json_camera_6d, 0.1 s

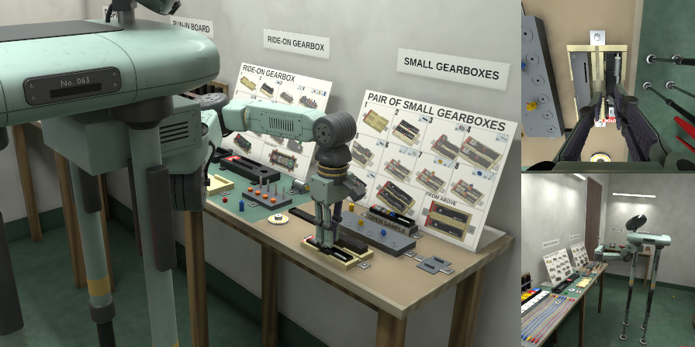R 154 137 1216, 1 93 37, -77 24 -59, 19. Base. Camera 628, -1 -93 -37
{"arm": {"position": [0.154, 0.137, 1.216], "rotation": [0.639, 0.285, -0.715, -0.769, 0.243, -0.591], "gripper": 0.019}, "base": [0.000, 0.000, 0.000]}

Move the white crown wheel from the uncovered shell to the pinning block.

{"arm": {"position": [0.154, 0.144, 1.219], "rotation": [0.639, 0.284, -0.715, -0.769, 0.243, -0.592], "gripper": 0.019}, "base": [0.000, 0.000, 0.000]}
